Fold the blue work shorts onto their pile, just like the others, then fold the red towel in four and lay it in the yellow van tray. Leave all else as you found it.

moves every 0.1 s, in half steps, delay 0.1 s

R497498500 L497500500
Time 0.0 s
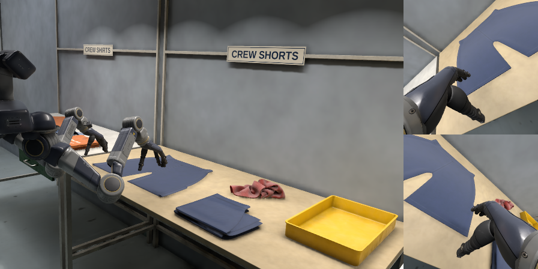C511 R448617628500600500569500573096t515488623i521606624m504606625r487607622l472604602e422616551 L366621694500600500431500427096t515512623i521394624m504394625r487393622l472396602e344618618

R505498491502502496500
R518500477505506493500
R532502460509510489500
R548502445513512484500
R554504437515514480500
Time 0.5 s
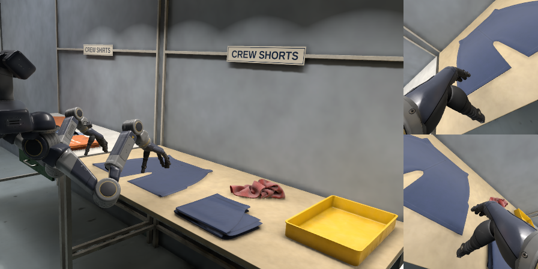C511 R454617622506600505572492569096t515488623i521606624m504606625r487607622l472604602e419619547 L366622694500600500431500427096t515512623i521394624m504394625r487393622l472396602e344618618

R556506435516516479500e455542449 L497498500
R556508435516516479500
R553510435516516479500
R551512436516516479500
R552512438513514478500
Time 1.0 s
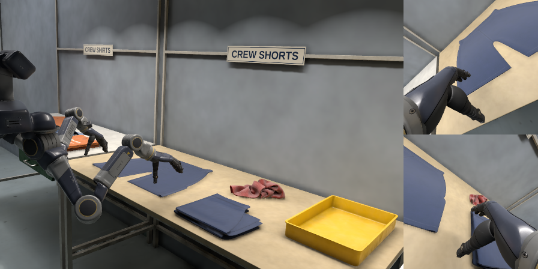C511 R470620605527595518578468554096t515488623i521606624m504606625r487607622l472604602e406631535 L366621694500600500431500427096t515512623i521394624m504394625r487393622l472396602e344618618

R552512438504510476500e456526482
R552516438492506475500e466516481
R551520439487504475500e469514484
R549522441485504473500e468514487
R549524441485504473500
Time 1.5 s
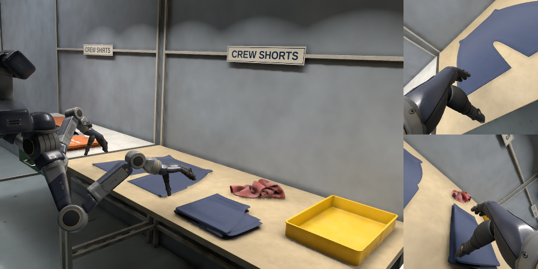C511 R486624588549586513572452550096t515488623i521606624m504606625r487607622l472604602e395638530 L366621694500600500431500427096t515512623i521394624m504394625r487393622l472396602e344618618

R548526439485504473500
R540524448487502475500
R528518461491502479500
R515510477495502488500
R505504491
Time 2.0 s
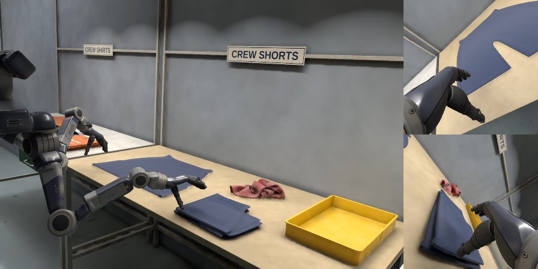C511 R498630574566575502562443555096t515488623i521606624m504606625r487607622l472604602e387641528 L366621694500600500431500427096t515512623i521394624m504394625r487393622l472396602e344618618

hold
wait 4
R494496502
hold
R496496501
hold
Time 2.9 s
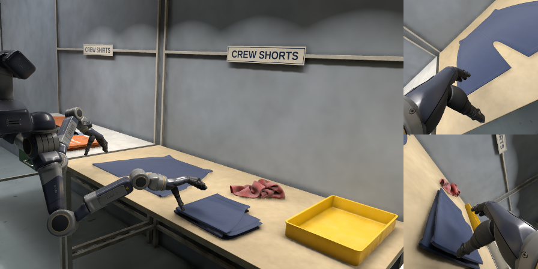C511 R498630574567574502562443554096t515488623i521606624m504606625r487607622l472604602e386642528 L366621694500600500431500427096t515512623i521394624m504394625r487393622l472396602e344618618

hold
R499496498 L497498500
R497486500e503486495 L497488500e500490500
R497472500e502472496 L497472500e500474500
R497456500e503460500 L497458500e501460502
R497448500e506456501 L497450500e503452503
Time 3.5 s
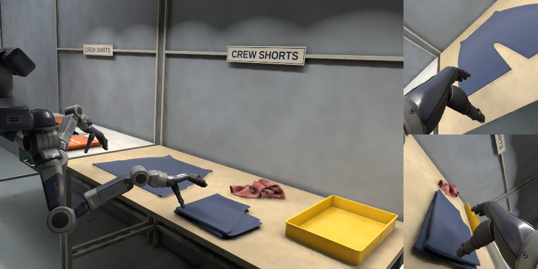C511 R499626574567574502562443554096t515488623i521606624m504606625r487607622l472604602e387639527 L366617694500600500431500427096t515512623i521394624m504394625r487393622l472396602e344615618

R497448500e506454498 L497450500e503452503
R497452500e504456499 L497454500e501456502
R497456500e503458500 L497458500e501458502
R497460500e501460502 L496462501e500462500
R497468500e497462503 L496468501e496466498
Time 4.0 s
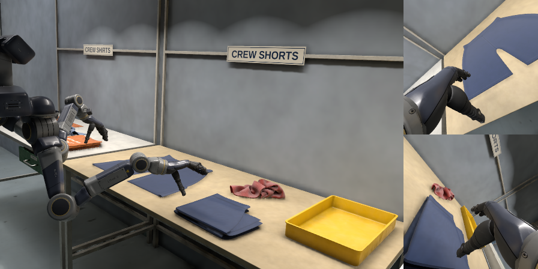C511 R499613574567574502562443554096t515488623i521606624m504606625r487607622l472604602e388627527 L366604694500600500431500427096t515512623i521394624m504394625r487393622l472396602e344603619

R497482500e494474502 L497482500e495478497
hold
hold
hold
hold
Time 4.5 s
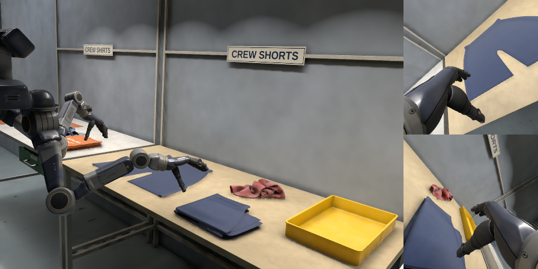C511 R499610574567574502562443554096t515488623i521606624m504606625r487607622l472604602e387621527 L366601694500600500431500427096t515512623i521394624m504394625r487393622l472396602e344598618

hold
hold
L501492504503502497500
L506482508506506495500e500504513
L512472511509508492500e498506523
L517464514514512491500e497508528
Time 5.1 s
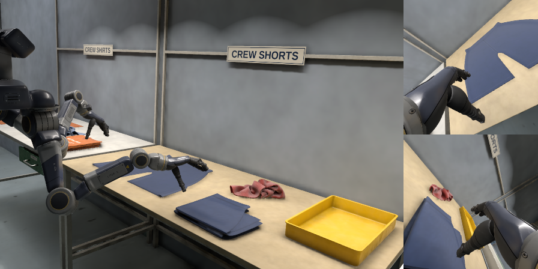C511 R499610574567574502562443554096t515488623i521606624m504606625r487607622l472604602e387622527 L367599695502600503429504430096t515512623i521394624m504394625r487393622l472396602e344598620

L523456515517516489500e497508534
L526448512521520488500e495512541
L529442510524524488500e494512546
L531440506525528489500e491514552
L531440500529532491500e485514557
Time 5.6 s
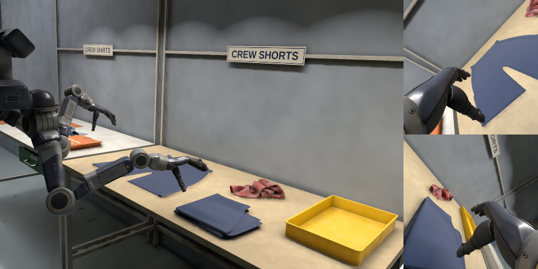C511 R499610574567574502562443554096t515488623i521606624m504606625r487607622l472604602e387622527 L375585699514597520419523446096t515512623i521394624m504394625r487393622l472396602e343601629

L534446490530536493500e479516559
L534454482530538496500e476516562
L532464473530542501500e471516566
L530478464529546507500e467516567
L528496456527548511500e460516565
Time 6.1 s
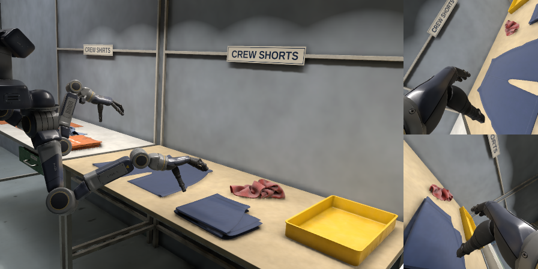C511 R499610574567574502562443554096t515488623i521606624m504606625r487607622l472604602e387621527 L386572695527588540407534487096t515512623i521394624m504394625r487393622l472396602e337605646

L523516450524550514500e455516561
L514534444520550517500e451516559
L504550442515552521500e448514556
L495564441511552525500e446512550
L485576442506550529500e443510547
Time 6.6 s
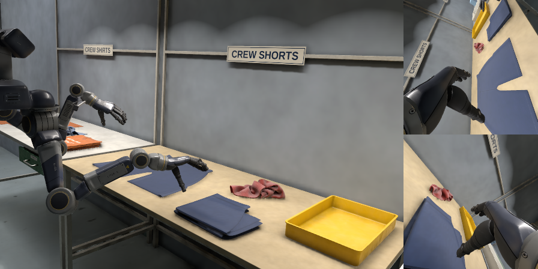C511 R499610574567574502562443554096t515488623i521606624m504606625r487607622l472604602e387622527 L391581681532585543409516538096t515512623i521394624m504394625r487393622l472396602e325609663

L473582442500548528500e442510543
L464584444494546531500e441510536
L455582446490542529500e445508531
L446578448487538529500e445508525
L443572451483536527500e450506521
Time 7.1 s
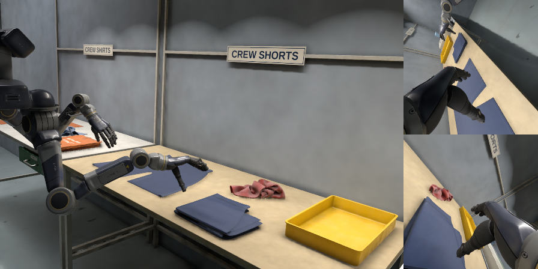C511 R499610574567574502562443554096t515488623i521606624m504606625r487607622l472604602e387621527 L382604665523593528432494573096t515512623i521394624m504394625r487393622l472396602e309612673

L444562455482532525500e454504517
L444552458482528523500e459504513
L446544464483524520500e464504510
L453534469483518517500e468504506
L460526474486514514500e474502506
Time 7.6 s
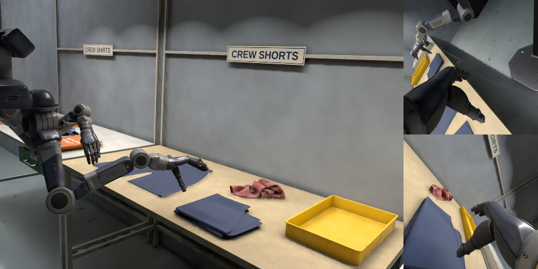C511 R499610574567574502562443554096t515488623i521606624m504606625r487607622l472604602e387621527 L367619652507599509456495590096t515512623i521394624m504394625r487393622l472396602e296614678

L466518479488512510500e480500504
L476512486491508508500e487502503
L485506492494504505500e494500502
hold
L497500500
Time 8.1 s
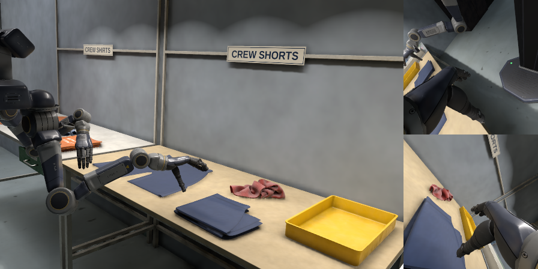C511 R499610574567574502562443554096t515488623i521606624m504606625r487607622l472604602e387622527 L361623648500600500463500593096t515512623i521394624m504394625r487393622l472396602e291614678

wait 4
L497498500
L494498499
hold
hold
hold
R492500515497494503500t500507501i500493501m500492500r500493500l500495503
R486502530494488505500t500512501i500488501m500488500r500488500l500491505
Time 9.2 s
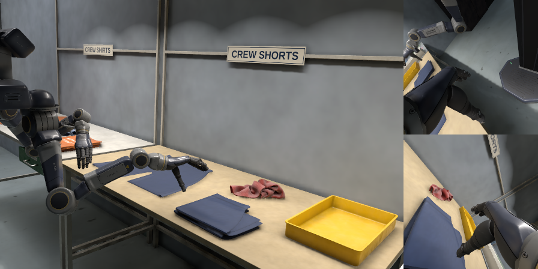C511 R499610574567574502562443554096t515488623i521606624m504606625r487607622l472604602e387621527 L360623648500600500463500593096t515512623i521394624m504394625r487393622l472396602e291614678

R480504548491482508500t500512501i500487501m500488500r500488500l500491504
R474506563489476509500t500512500i500489500m500488500r500488500l501490504
R474506569489474512500t500512500i500489500m500488500r500488500l501492503
R474508569489474512500t500505500i500498500m500499500r500494500
R474508569489474512500t501517500i500492500m500496500r500495500l500494501
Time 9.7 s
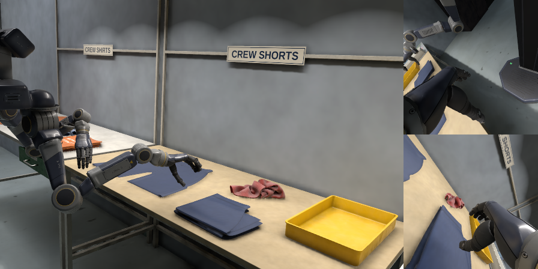C511 R493612588560580507555453570068t515505624i521588626m504588625r488589622l472591608e393618526 L360623648500600500463500593096t515512623i521394624m504394625r487393622l472396602e291614678

R474508569489472512500t500502500i500499500m500499500e541468499
R474508569489472512500t500514499i500492500m500494500e544466503
R474506569491474511500t499495500i500500499m500497500e544470513
R472506570491474511500e544470518
R472508570489474512500t500493500i500502500
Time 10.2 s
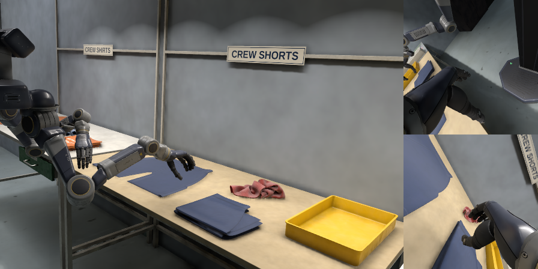C511 R486615607548587512539467586049t515518624i521580625m504583625r488584622l473585609e404610527 L360623648500600500463500593096t515512623i521394624m504394625r487393622l472396602e291614678

R474508569489474512500
R474508569489474512500
R474508569489474512500
R474506569491474511500
R474506569491474511500
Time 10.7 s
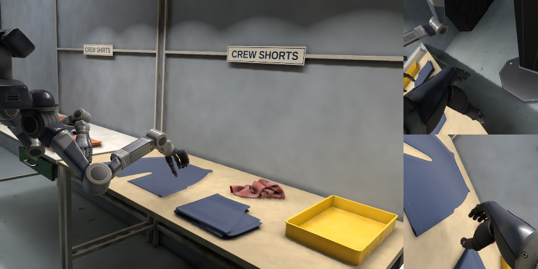C511 R479618626535593512519480596057t515511624i521582625m504583625r488584622l473585609e415601536 L360623648500600500463500593096t515512623i521394624m504394625r487393622l472396602e291614678

R472508570489474512500
R474508571489474512500
R475508570489472509500e528460568
R474508569489474509500
R474508566491476511500
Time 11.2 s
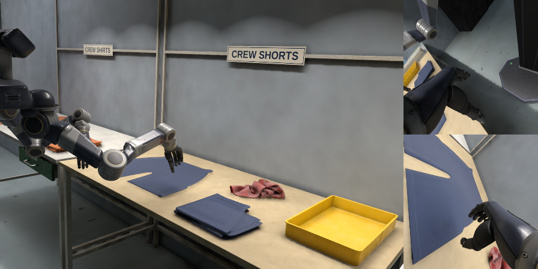C511 R472621646522597509496492600057t515511624i521582625m504583625r488584622l472585609e424592553 L360623648500600500463500593096t515512623i521394624m504394625r487393622l472396602e291614678

R478506555492480509500
R484502540495484507500
R490500519497492503500
hold
hold
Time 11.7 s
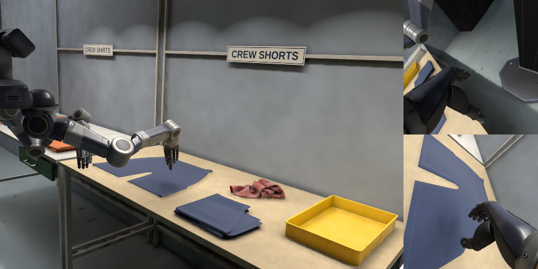C511 R467623659513599505479497598057t515511624i521582625m504583625r488584622l472585609e426585568 L360623648500600500463500593096t515512623i521394624m504394625r487393622l472396602e291614678

hold
hold
hold
R499500498
hold
hold
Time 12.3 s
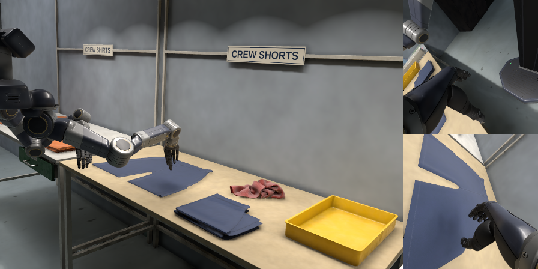C511 R468623658514599505480498598057t515511624i521582625m504583625r488584622l472585609e426585568 L360623648500600500463500593096t515512623i521394624m504394625r487393622l472396602e291614678

R499498498
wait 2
B502500502
B508501506
B516501513
B525502521
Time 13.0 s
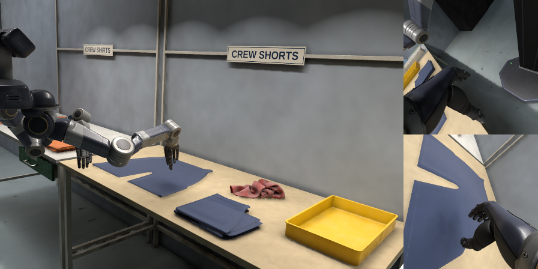C511 R468623660514599506479497598057t515511624i521582625m504583625r488584622l472585609e427585570 L360623649500600500462500593096t515512623i521394624m504394625r487393622l472396602e291614679

B532503527
B539504532
B544504537
B549505541
B551506544
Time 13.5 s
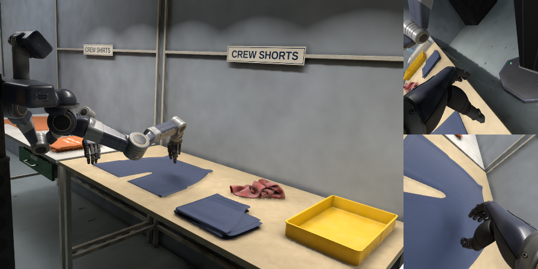C511 R469623692513599507469497595057t515511624i521582625m504583625r488584622l472585609e438585598 L364623670500600500453500588096t515512623i521394624m504394625r487393622l472396602e292614692

B553506545
B553506545
B553505544
B550505542
B546505539
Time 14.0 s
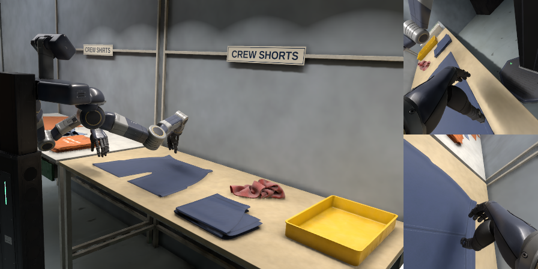C511 R464623743511599509453498588057t515511624i521582625m504583625r488584622l472585609e449585644 L364623702500600500438500579096t515512623i521394624m504394625r487393622l472396602e289614712

L497498497 B541504534
B535503529
B528502524
B520502518
B512501510
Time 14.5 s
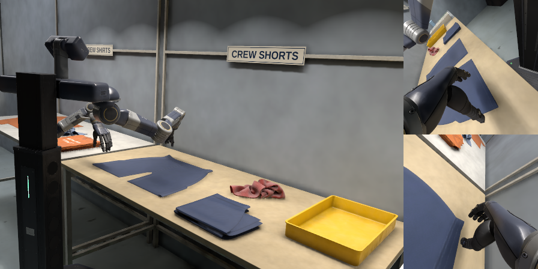C511 R455624779510599510442498582057t515511624i521582625m504583625r488584622l472585609e453586679 L361623726500600500429500570096t515512623i521394624m504394625r487393622l472396602e285614726

hold
hold
hold
hold
hold
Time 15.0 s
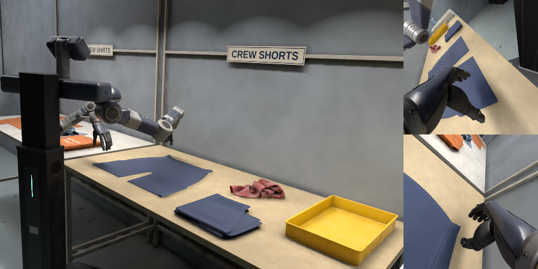C511 R453623783510599511441497581057t515511624i521582625m504583625r488584622l472585609e453586683 L360623729500600500428500569096t515512623i521394624m504394625r487393622l472396602e284614728

hold
hold
hold
hold
hold
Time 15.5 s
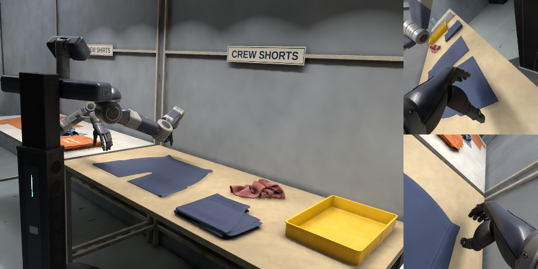C511 R453623783510599510441498581057t515511624i521582625m504583625r488584622l472585609e452585684 L360623729500600500428500569096t515512623i521394624m504394625r487393622l472396602e284614728

R497504500 L499506498t500495501i500505501m500506500r500506500l500504502
R498512501 L496512498t500489501i500512501m500512500r500512500l500509505e487496500
R497518503498498501500 L495520497t500489501i500513501m500512500r500512500l500508504e478494502
R496524501 L495524497t500487500i500512500m500512500r500512500l500506503e482502494
R497526503500498500500 L495526497t500488500i500511500m500512500r500512500l501508503
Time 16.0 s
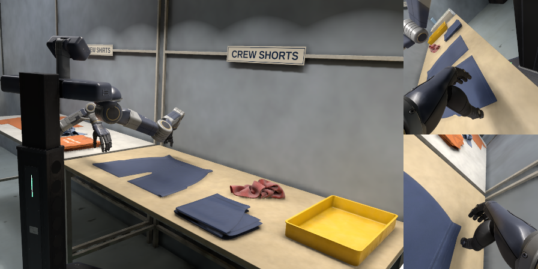C511 R453626784510599510441498580057t515511624i521582625m504583625r488584622l472585609e452586685 L360626729500600500428500569083t515502624i521406626m504404625r488404622l472403606e282614728

R497526503500498500500 L495528497t500496500i500501500m500501500r500506500
R497526503498498501500 L495528497t500484500i500508500m500505500r500506500l501508502
R497526503498496501500 L495528497t500497500i500501500m500501500
R497526503498496501500 L493528498t501484499i500509500m500506500l500503500
R498526501 L495528497t500503500i500501500m500503500
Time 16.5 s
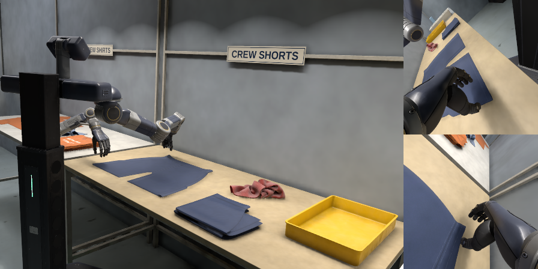C511 R453634785508599509439498579057t515511624i521582625m504583625r488584622l472585609e449588687 L358634728500600500428500569056t515486625i521417626m504414625r488416622l473414610e280617723

R498526501498498501500 L496526498
R497526500498496501500 L496526498i500498500
R497526500 L497528497
R499528498 L499528498
R500528497 L499528498
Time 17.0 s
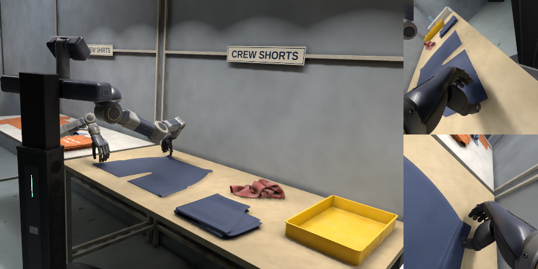C511 R453641786507599508436498577057t515511624i521582625m504583625r488584622l472585609e446589690 L358641728500600500428500569056t515489625i521418626m504417625r488416622l473415609e279620718

R497526497 L499526498
R496520498 L499520498
R499512498 L499516498
R499506498
Li500499500
